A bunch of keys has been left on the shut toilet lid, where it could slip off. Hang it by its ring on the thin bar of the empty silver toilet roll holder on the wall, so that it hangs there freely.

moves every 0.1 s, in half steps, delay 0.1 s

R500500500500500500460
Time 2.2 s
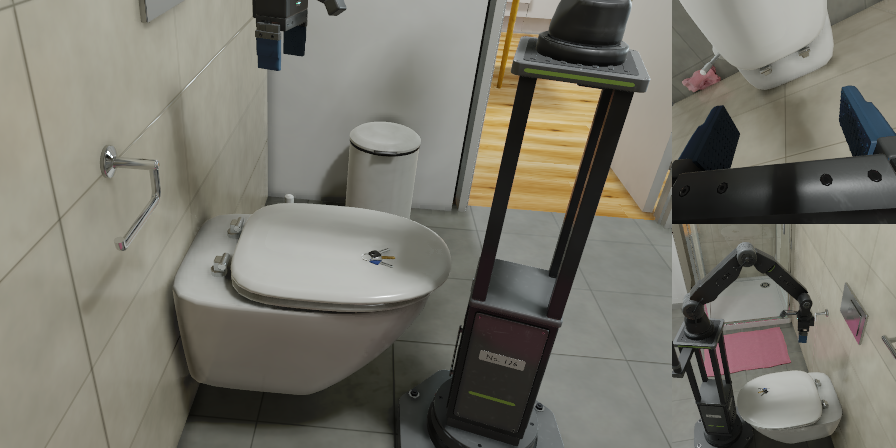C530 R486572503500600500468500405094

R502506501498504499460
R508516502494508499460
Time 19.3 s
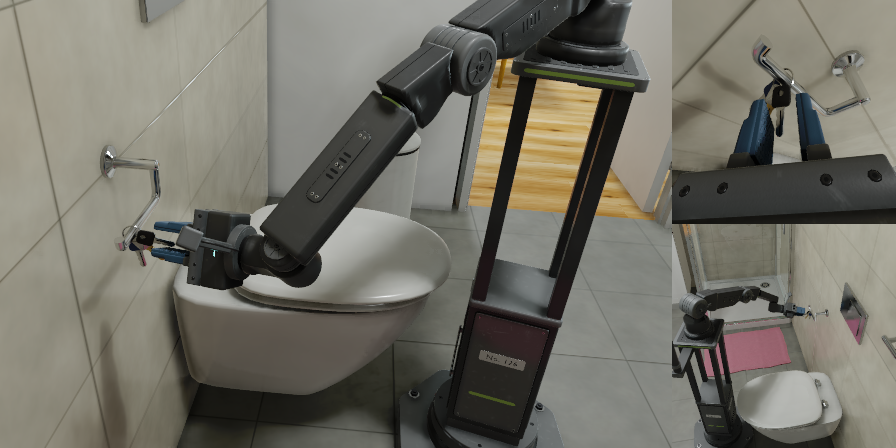C530 R453609416407510535507411545028

R500498500500500500540
R500500500500500500540
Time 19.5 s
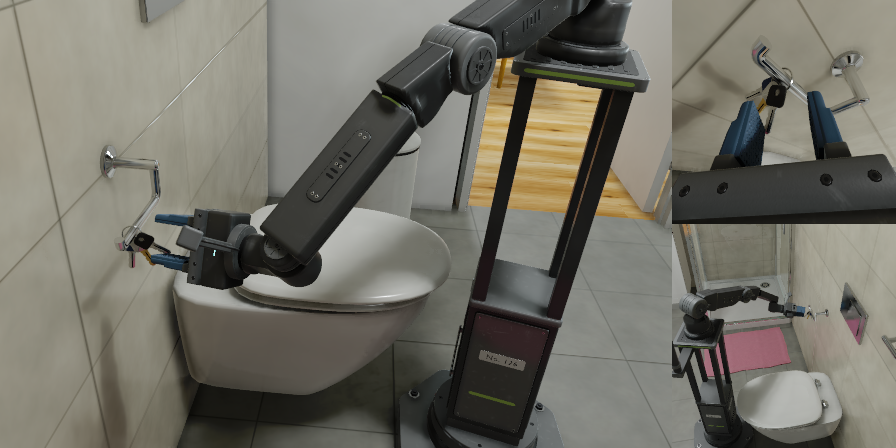C530 R453609416407510535508411545042

R500500500500500500540
R500500500500500500534
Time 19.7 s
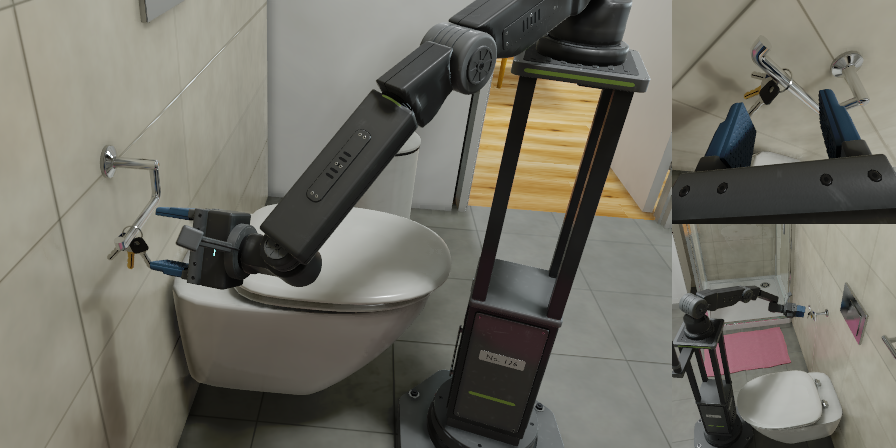C530 R453609416407510535508411545064

hold
hold
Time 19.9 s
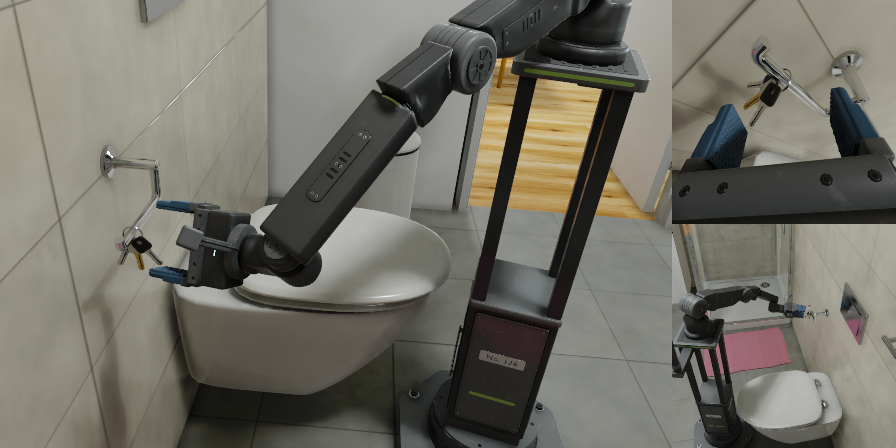C530 R453609416407510535508411545082

hold
hold
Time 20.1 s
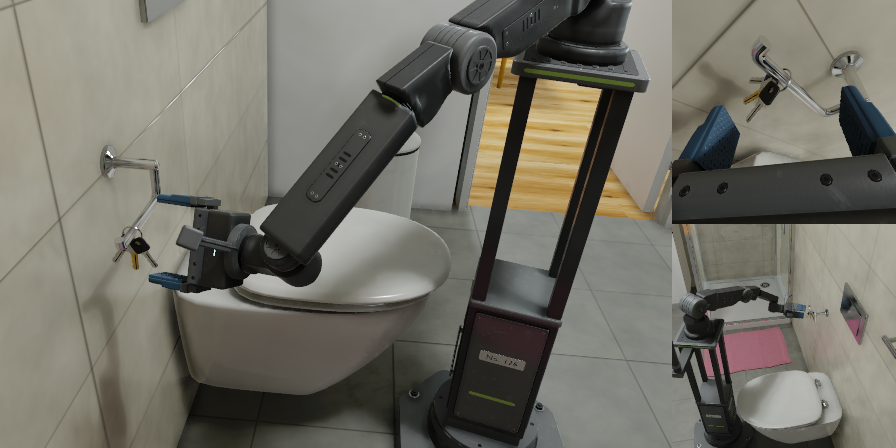C530 R453609416407510535508411545094

hold
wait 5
R504500500
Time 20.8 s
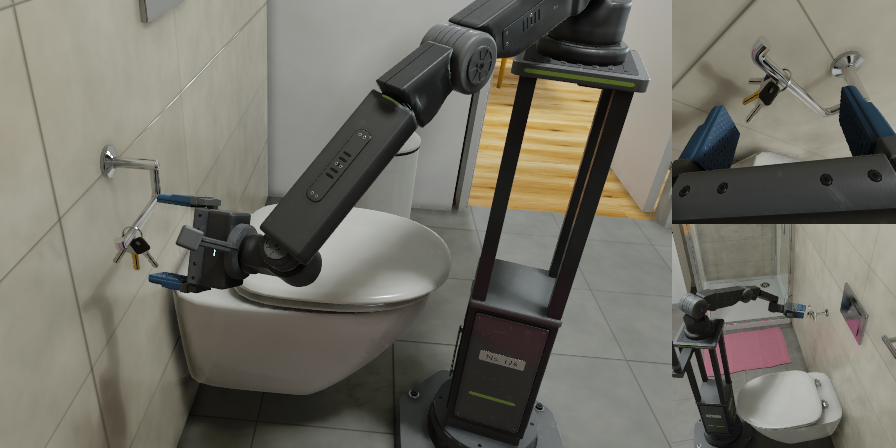C530 R453609416407510535508411545094

R514500503
R527498505
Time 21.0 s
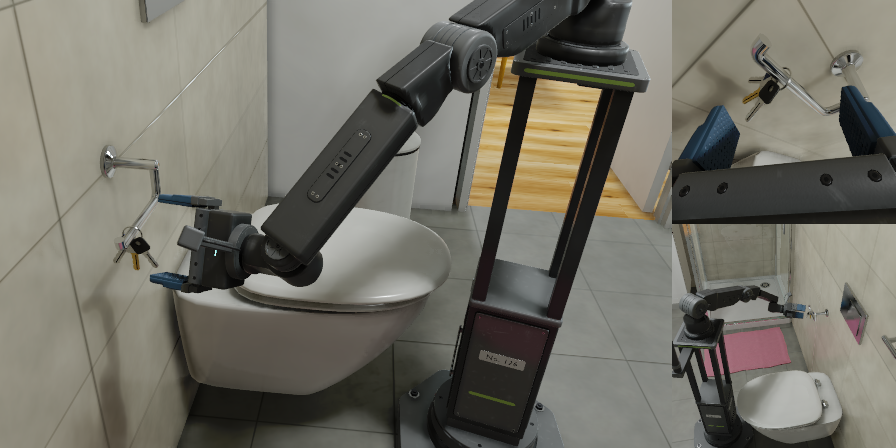C530 R453609416407510534507411545094

R537498511
R543494521
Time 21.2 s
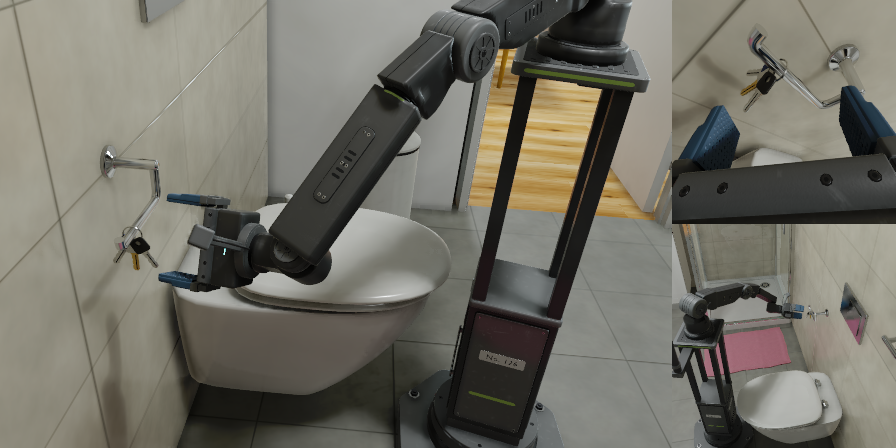C530 R457609417407510534507411545094

R549492540
R548488553
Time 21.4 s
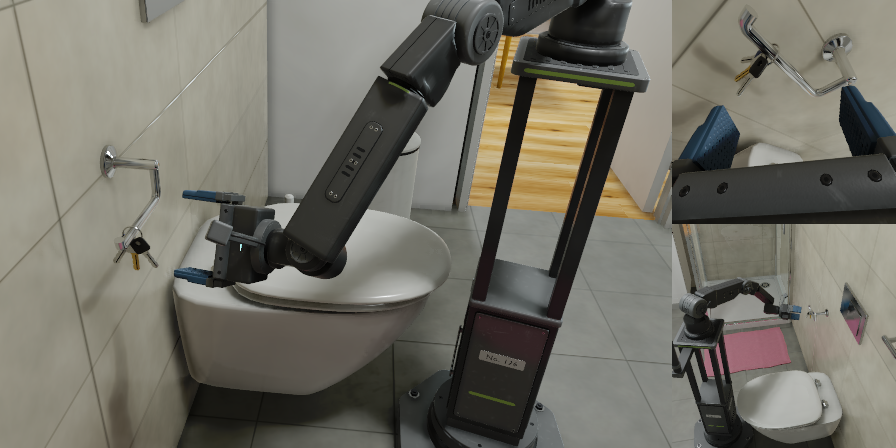C530 R462608420407510534507411545094

R545488556
R539490550
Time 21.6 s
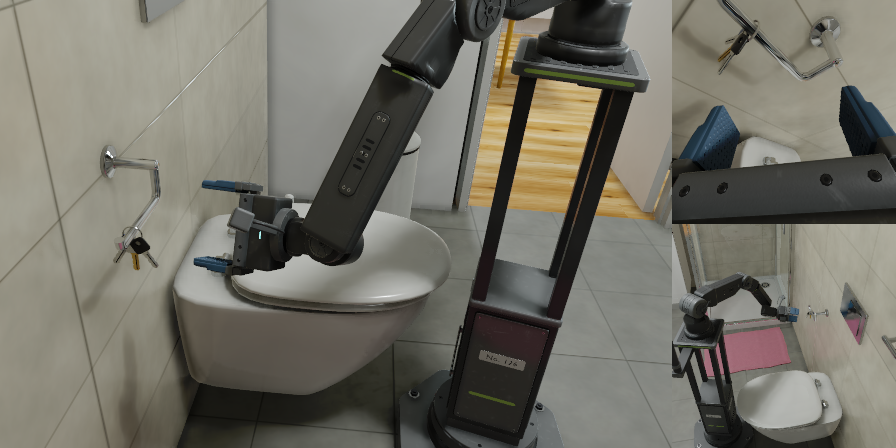C530 R467607426406510534507411546094

R529494539
R516496525
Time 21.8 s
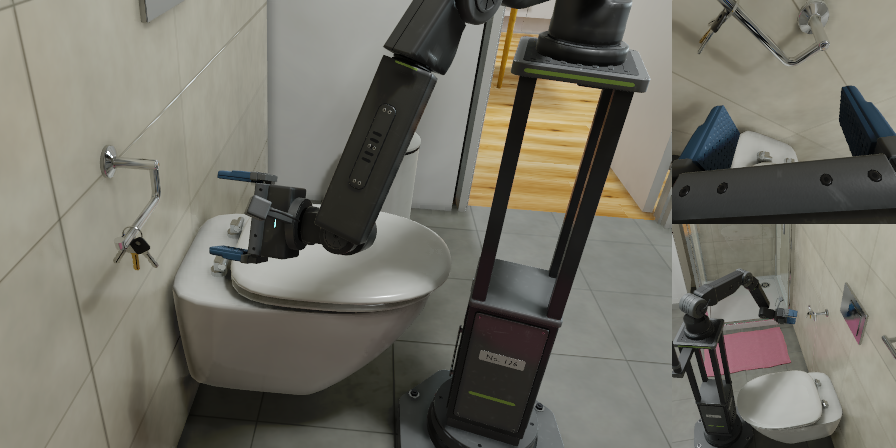C530 R471606431407510534507411546094

R508498511
hold
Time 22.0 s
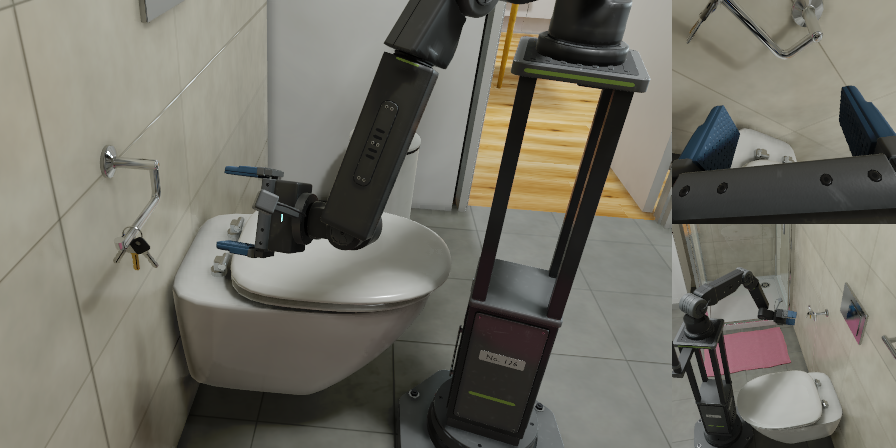C530 R472605433407510534507411546094

hold
hold
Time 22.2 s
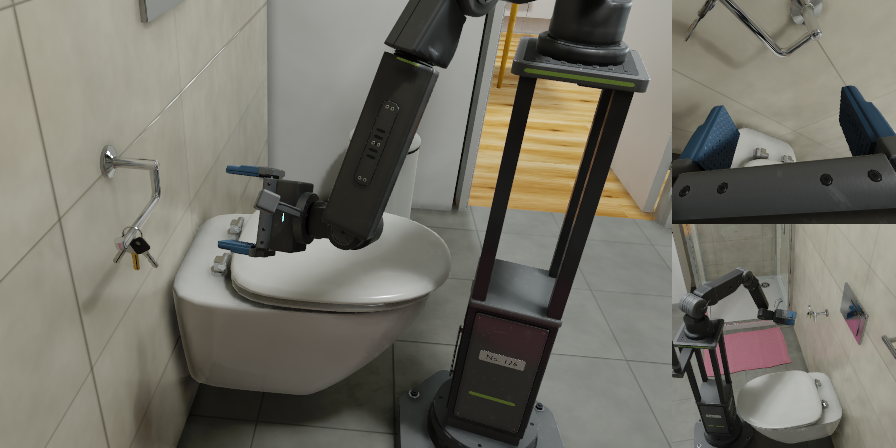C530 R472605433407510534508411545094

hold
hold
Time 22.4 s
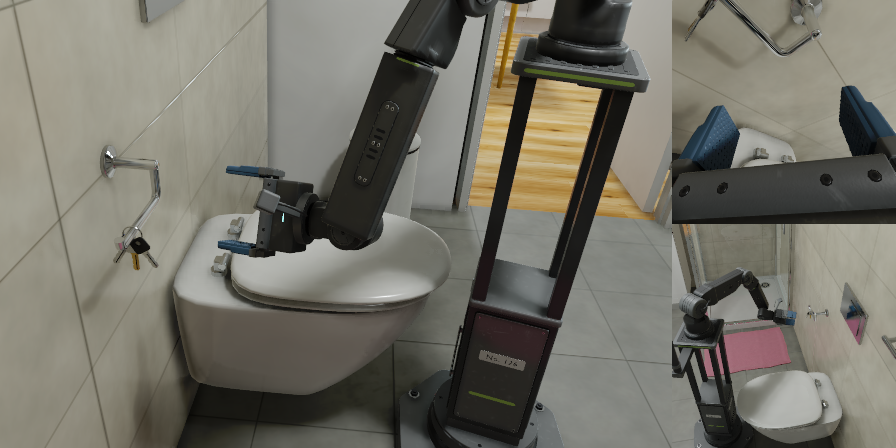C530 R472605433407510534508411545094

hold
hold
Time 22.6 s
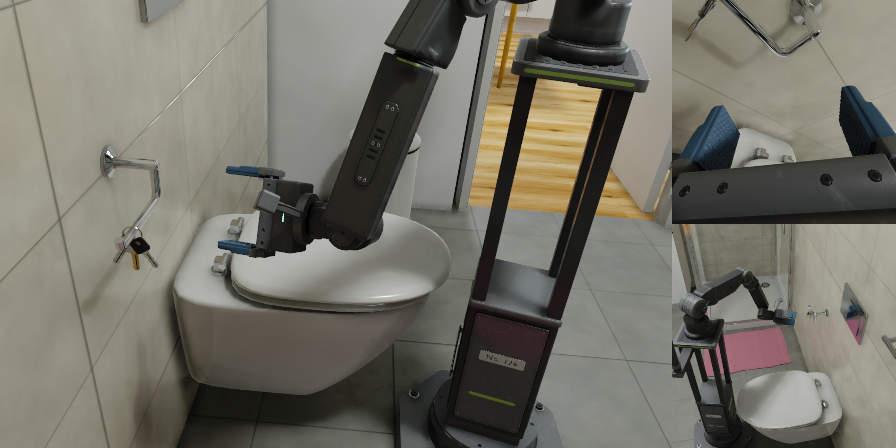C530 R472605433407510535508411545094

hold
hold
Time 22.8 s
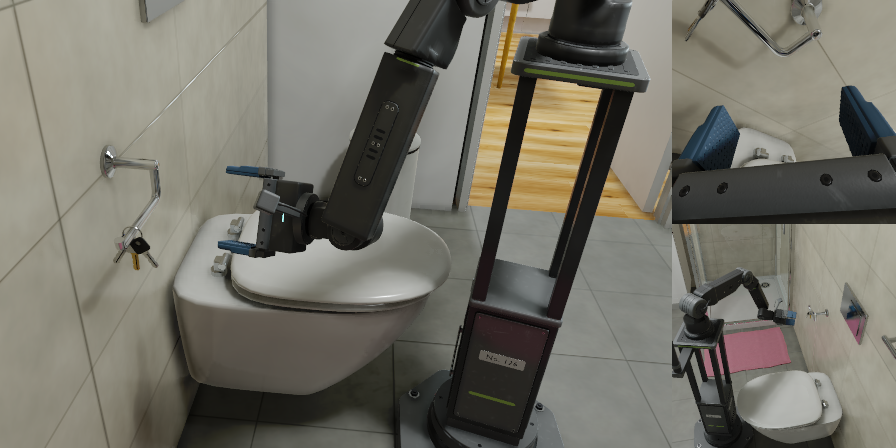C530 R472605433407510535508411545094

done
